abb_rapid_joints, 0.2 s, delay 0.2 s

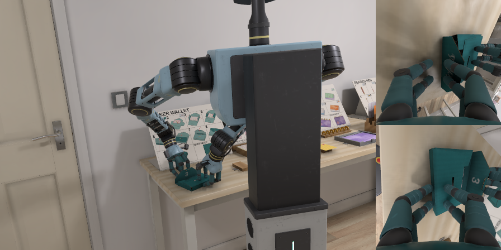R joints 66 -12 -124 89 -150 64 -81, 313 157 824, 43 26 -86, 74 45 51, 19, tips 19 -18 131, 19 18 131, -19 17 132, -19 -17 131. L joints 67 39 -106 62 -65 75 -134, 418 241 824, -45 -27 -85, -72 -45 53, 19, tips 19 18 131, 19 -18 131, -19 -18 131, -19 18 131. Torso joints 795. Base. Camera -906 363 1350, 97 -12 -22, -14 -99 -8
T_ROB_R: MoveAbsJ [65.8,-12.1,-124.0,89.0,-150.2,64.1,-81.1], vmax, fine, tool0;
T_ROB_R: g_MoveTo 19.2;
T_ROB_R: Set_thumb [18.8,-17.6,130.9];
T_ROB_R: Set_index [18.6,17.8,130.5];
T_ROB_R: Set_middle [-18.6,17.2,131.5];
T_ROB_R: Set_ring [-18.6,-17.4,130.9];
T_ROB_L: MoveAbsJ [67.2,38.8,-105.7,62.0,-65.4,75.2,-133.6], vmax, fine, tool0;
T_ROB_L: g_MoveTo 19.2;
T_ROB_L: Set_thumb [18.6,17.5,131.0];
T_ROB_L: Set_index [18.6,-17.8,131.4];
T_ROB_L: Set_middle [-18.6,-17.5,130.9];
T_ROB_L: Set_ring [-18.6,17.7,131.0];
Set_torso [794.7];
Set_base [0.0,0.0,0.0];

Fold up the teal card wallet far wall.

T_ROB_R: MoveAbsJ [65.8,-12.1,-124.0,88.9,-150.2,64.0,-81.2], vmax, fine, tool0;
T_ROB_R: g_MoveTo 18.6;
T_ROB_R: Set_index [18.6,17.7,130.5];
T_ROB_R: Set_middle [-18.6,18.2,131.5];
T_ROB_R: Set_ring [-18.6,-16.8,130.8];
T_ROB_L: MoveAbsJ [65.9,40.7,-105.7,67.8,-64.9,74.2,-131.0], vmax, fine, tool0;
T_ROB_L: g_MoveTo 19.7;
T_ROB_L: Set_thumb [18.6,17.9,131.1];
T_ROB_L: Set_index [18.6,-18.6,131.2];
T_ROB_L: Set_ring [-18.6,17.9,131.0];
